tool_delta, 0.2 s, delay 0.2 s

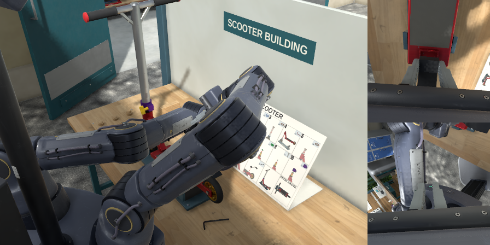R 12 563 861, -64 70 31, 54 70 -46, 14. L 3 842 1016, 0 100 0, 84 0 55, 35. Base. Camera 1723, -3 54 84, 100 5 0

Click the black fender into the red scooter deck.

R500499500500500500500 L500500504500500500465 B500500500
